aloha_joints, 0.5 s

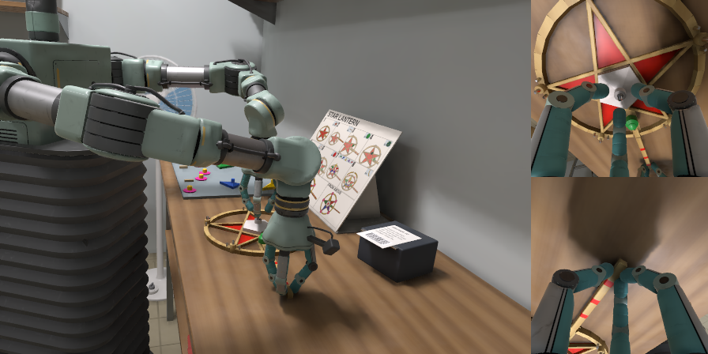R joints 87 21 -103 59 -113 91 -16, 628 -176 15, 0 0 -100, -89 -46 0, 7, tips 0 -17 146, 6 6 143, -6 6 143. L joints 94 23 -105 93 -115 92 78, 518 90 60, 0 0 -100, 81 58 0, 32, tips 0 25 147, 20 -12 146, -20 -12 146. Torso joints 320. Base. Camera 698 -838 418, -17 94 -28, 98 19 6
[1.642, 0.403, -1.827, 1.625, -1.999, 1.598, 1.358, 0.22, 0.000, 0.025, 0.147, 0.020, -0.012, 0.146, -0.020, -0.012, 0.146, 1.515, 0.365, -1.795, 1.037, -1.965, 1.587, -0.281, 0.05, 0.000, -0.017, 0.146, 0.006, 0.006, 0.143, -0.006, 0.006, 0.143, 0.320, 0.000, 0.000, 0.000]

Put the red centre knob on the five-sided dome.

[1.704, 0.704, -1.869, 1.789, -2.000, 1.603, 1.221, 0.27, 0.000, 0.027, 0.146, 0.023, -0.014, 0.147, -0.023, -0.013, 0.147, 1.516, 0.364, -1.795, 1.036, -1.965, 1.588, -0.282, 0.00, 0.000, -0.002, 0.138, 0.001, -0.005, 0.137, -0.003, 0.000, 0.141, 0.320, 0.000, 0.000, 0.000]
